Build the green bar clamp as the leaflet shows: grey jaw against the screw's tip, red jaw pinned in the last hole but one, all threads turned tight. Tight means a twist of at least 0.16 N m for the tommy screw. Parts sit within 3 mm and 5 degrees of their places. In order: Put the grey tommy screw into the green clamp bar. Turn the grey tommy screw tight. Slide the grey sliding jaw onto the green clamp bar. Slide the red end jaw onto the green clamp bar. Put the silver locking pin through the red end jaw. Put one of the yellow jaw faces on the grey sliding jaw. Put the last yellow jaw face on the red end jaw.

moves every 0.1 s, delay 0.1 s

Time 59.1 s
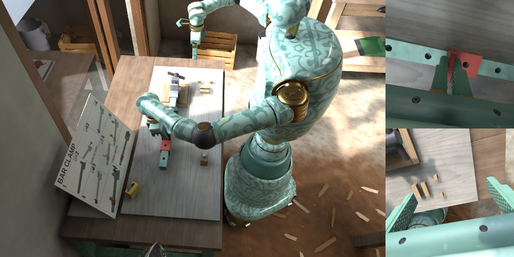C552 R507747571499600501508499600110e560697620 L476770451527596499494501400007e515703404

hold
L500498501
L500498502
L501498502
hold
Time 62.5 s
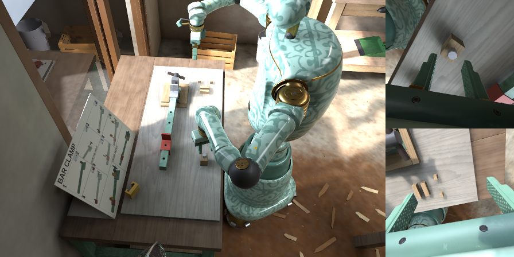C552 R507747571499600501508499600110e560697620 L518768433500600501405501468039e543697366

hold
hold
hold
L500502500
L500506500500500501500
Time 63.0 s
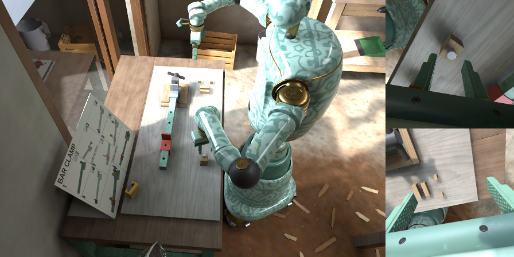C552 R507747571499600501508499600110e560697619 L517768433500600501405501468039e543697366

L500511499
L500515499
L500517499499500500500
L500516499
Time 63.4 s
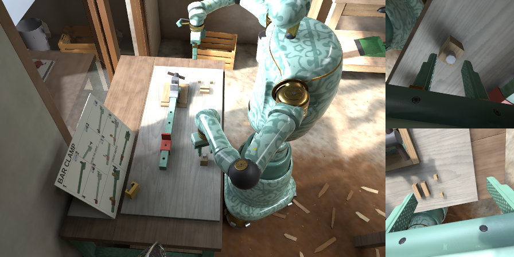C552 R507747571499600501508499600110e560697620 L517774432500600500405500468039e543700366

L499512500
L499507500
hold
L501501499
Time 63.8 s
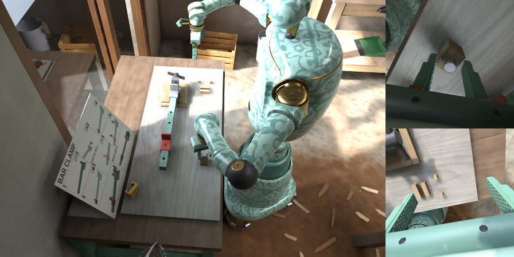C552 R507747571499600501508499600110e560697620 L517778432500600500405500468039e542702367

L501500500500500501460
hold
L501499500500500500500
hold
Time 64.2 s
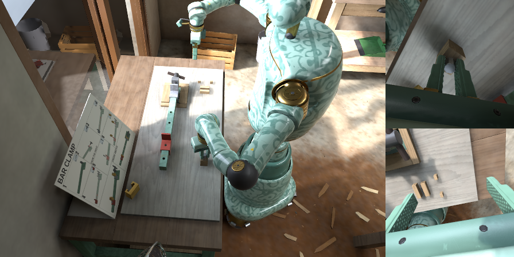C552 R507747571499600501508499600110e560697620 L517778432499600500405499468015e542702367

hold
hold
L500495500
L500489500
L500479500
